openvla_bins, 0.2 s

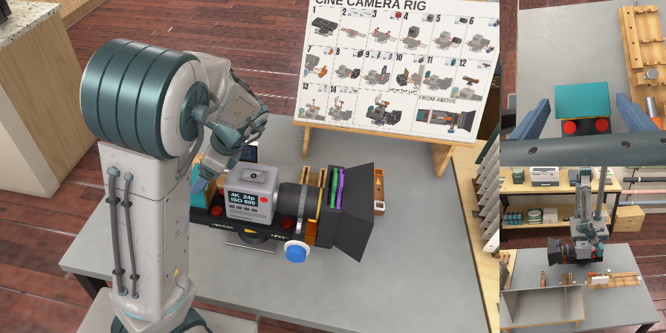R -110 18 837, -46 54 71, 24 -69 68, 88. Base. Camera 795, -2 -71 -71

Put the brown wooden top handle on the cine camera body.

140 114 114 130 137 128 204 128 128 128
